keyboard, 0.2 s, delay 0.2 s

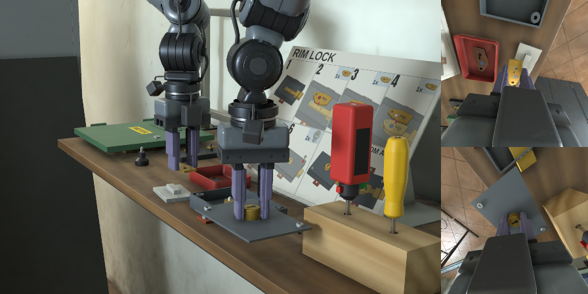R 47 296 870, 0 100 0, 99 0 13, 25. L -69 307 1171, 0 100 0, -86 0 -51, 28. Base. Camera 367, 0 23 97, 100 -1 0

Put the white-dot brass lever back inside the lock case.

R> x25 L> d33 f4 s42 x27
